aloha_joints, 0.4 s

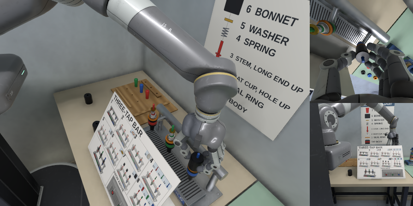R joints 11 58 -27 66 -136 -68 -159, 705 -309 216, 5 -4 -100, 75 -66 7, 35, tips 0 -27 175, 30 23 176, 0 31 178, -30 22 176. Torso joints 886. Camera 473 -584 703, 22 73 -65, 97 -24 6
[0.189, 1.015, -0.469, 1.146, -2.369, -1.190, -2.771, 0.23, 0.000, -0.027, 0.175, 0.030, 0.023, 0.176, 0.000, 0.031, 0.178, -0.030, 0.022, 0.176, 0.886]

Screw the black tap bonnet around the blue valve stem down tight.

[0.138, 1.052, -0.568, 1.116, -2.282, -1.244, -2.366, 0.13, 0.000, -0.008, 0.168, 0.030, 0.015, 0.175, 0.000, 0.013, 0.174, -0.030, 0.015, 0.175, 0.886]
